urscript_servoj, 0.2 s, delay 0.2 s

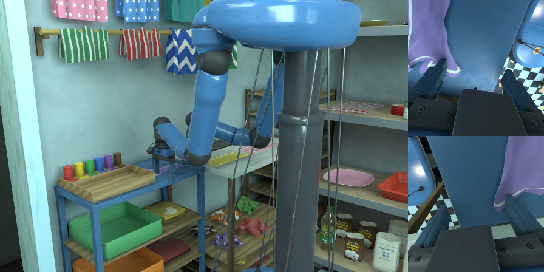R joints -18 10 95 -1 -103 -72, 490 -87 741, 5 0 -100, 100 0 5, 94. L joints -17 13 92 0 -105 -72, 497 85 743, 0 0 -100, -100 -1 0, 94. Torso joints 598. Base. Camera -752 1151 1323, 66 -71 -24, -73 -68 -1
servoj([-0.3109, 0.1825, 1.6666, -0.0124, -1.7976, -1.2603]) # right
rq_move(0) # right
servoj([-0.3025, 0.2314, 1.6093, 0.0023, -1.8353, -1.2583]) # left
rq_move(0) # left
set_torso([0.598])
set_base([0.000, 0.000, 0.0000])

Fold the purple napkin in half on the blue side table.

servoj([-0.3813, -0.0434, 1.8416, -0.1221, -1.4753, -1.2028]) # right
servoj([-0.3551, 0.0392, 1.7872, -0.0727, -1.6119, -1.2155]) # left
set_base([0.000, 0.000, -0.0001])
